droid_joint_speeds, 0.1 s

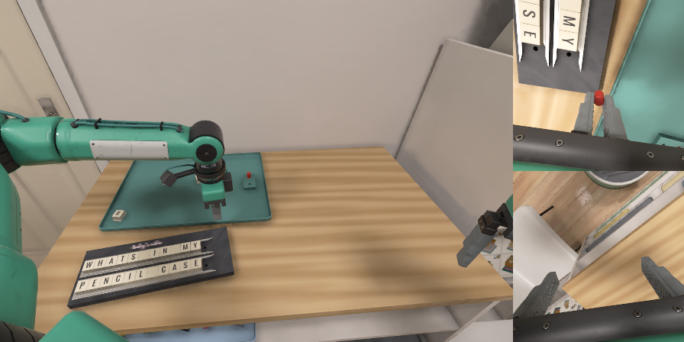R joints 108 52 -88 123 -72 97 -108, 454 -212 231, 0 0 -100, 0 100 0, 110. L joints 100 65 -105 121 90 -82 2, 488 314 82, 1 0 -100, 80 61 1, 12. Torso joints 590. Base. Head 25 38. Camera 133 37 554, 72 33 -61, 42 -91 0

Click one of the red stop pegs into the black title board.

[-0.01, 0.00, -0.01, -0.02, -0.01, 0.00, -0.01, 0.00, -0.09, 0.22, 0.00, 0.40, -0.14, 0.00, 0.19, 1.00, 0.000, 0.000, 0.000, 0.00, 0.00, 0.00]
